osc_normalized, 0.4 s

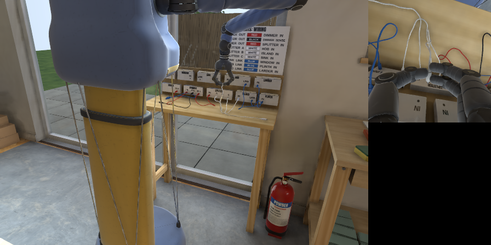R 643 -295 1008, 10 2 -99, -14 99 1, 2, tips 0 -14 159, 15 8 160, -15 11 161. Camera -964 -660 1377, 86 34 -37, 38 -93 1

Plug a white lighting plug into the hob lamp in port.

[0.285, -0.054, -0.009, 0.001, -0.004, -0.160, 1.00, 0.000, 0.007, -0.006, 0.000, -0.007, -0.006, 0.000, -0.006, -0.006]
